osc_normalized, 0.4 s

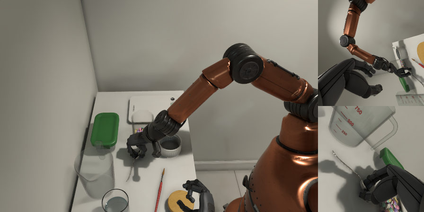R 632 -120 13, 4 -1 -100, 96 -27 5, 15, tips 13 17 104, 20 46 106, 5 43 105, -8 34 55. L 484 149 184, 68 -61 -41, 47 79 -39, 30, tips 13 -18 104, 20 -60 105, 5 -61 105, -8 -34 55. Camera 561 525 851, -2 -74 -68, -100 3 0

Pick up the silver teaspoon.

[0.000, 0.000, 0.034, 0.000, 0.000, 0.000, 1.00, 0.006, 0.046, -0.009, -0.005, -0.030, -0.007, 0.000, -0.034, -0.008, 0.000, 0.000, -0.025, 0.000, 0.000, 0.000, 0.000, 0.000, 0.000, 0.25, 0.000, 0.000, 0.000, 0.000, 0.000, 0.000, 0.000, 0.000, 0.000, 0.000, 0.000, 0.000]
